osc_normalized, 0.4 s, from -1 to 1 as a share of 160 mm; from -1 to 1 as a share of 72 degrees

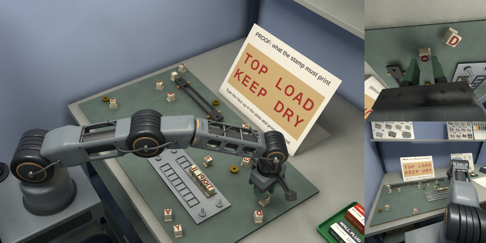R 602 -335 64, 1 1 -100, -99 -11 -1, 30. Base. Camera -12 -851 1070, 39 62 -69, 84 -54 0

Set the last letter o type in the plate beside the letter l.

[-0.001, 0.001, -0.113, 0.000, 0.000, 0.000, 0.36, 0.000, 0.000, 0.000]
